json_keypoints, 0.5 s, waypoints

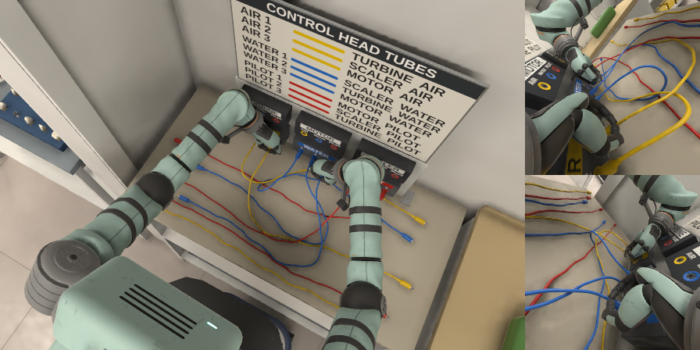R 557 -45 49, 7 0 -100, 18 98 1, 0, tips 14 32 90, 16 44 92, 5 38 53. L 567 118 51, 6 0 -100, -9 100 0, 0, tips 15 -32 91, 16 -44 93, 6 -37 53. Base. Camera 99 -122 1130, 34 19 -92, 47 -88 -1
{"right": {"points": [549.3, -44.3, 169.1, 555.5, -54.5, 49.3, 559.0, -34.8, 49.5], "thumb": [14.2, 32.4, 89.8], "index": [15.8, 44.1, 92.1], "middle": [5.3, 37.6, 53.1]}, "left": {"points": [559.9, 117.7, 170.3, 565.6, 128.3, 50.5, 567.4, 108.4, 50.5], "thumb": [14.8, -32.0, 90.6], "index": [15.9, -43.7, 92.5], "middle": [5.9, -37.2, 53.5]}, "base": [0.0, 0.0, 0.000]}

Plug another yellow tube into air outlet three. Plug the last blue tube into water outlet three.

{"right": {"points": [560.8, -43.7, 171.5, 567.1, -54.1, 51.7, 570.6, -34.5, 51.8], "thumb": [17.7, 51.4, 75.9], "index": [20.4, 25.2, 75.2], "middle": [5.2, 36.6, 54.3]}, "left": {"points": [557.6, 117.5, 175.7, 571.0, 128.8, 56.6, 572.8, 108.9, 56.6], "thumb": [17.8, -52.8, 75.6], "index": [20.7, -23.7, 74.5], "middle": [5.8, -36.3, 54.5]}, "base": [0.1, -0.1, -0.001]}
